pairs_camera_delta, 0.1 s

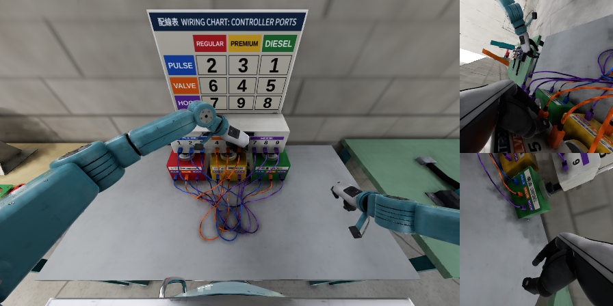R 408 177 560, 40 55 73, -29 -69 67, 16, tips 15 25 124, 15 69 125, 6 43 74. L 34 -15 599, 9 35 93, -98 -15 15, 5, tips 19 -34 124, 16 -63 126, 6 -45 63. Base. Head 0 46. Camera 663, 0 -69 -72

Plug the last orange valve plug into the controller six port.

R: position x=+0 y=+0 z=+0 grip=+1 thumb thumb_x=+1 thumb_y=+0 thumb_z=+0 index index_x=+0 index_y=+0 index_z=+0 middle middle_x=+0 middle_y=+0 middle_z=+0 | L: position x=-1 y=+0 z=-8 rotation rx=+0.0 ry=-0.1 rz=+0.0 grip=+4 thumb thumb_x=-1 thumb_y=+6 thumb_z=+0 index index_x=+0 index_y=-3 index_z=-1 middle middle_x=+0 middle_y=+1 middle_z=+2 | base forward=+0 left=+0 turn_left=+0.0
